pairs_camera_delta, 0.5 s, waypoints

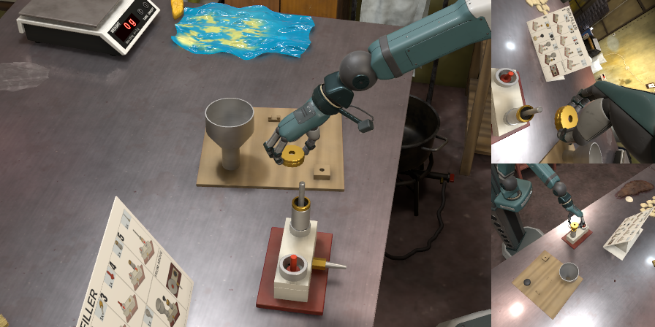R 95 -21 1677, -8 56 83, -94 22 -24, 43, tips 16 17 124, 24 76 125, 7 76 125. Base. Camera 1334, -1 -76 -65

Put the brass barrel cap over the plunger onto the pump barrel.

position x=+6 y=+24 z=-18 rotation rx=-0.2 ry=-1.6 rz=-2.0 grip=-15 thumb thumb_x=+1 thumb_y=+16 thumb_z=-3 index index_x=-1 index_y=-9 index_z=-2 middle middle_x=+0 middle_y=-8 middle_z=-2 | base forward=+0 left=+0 turn_left=+0.0
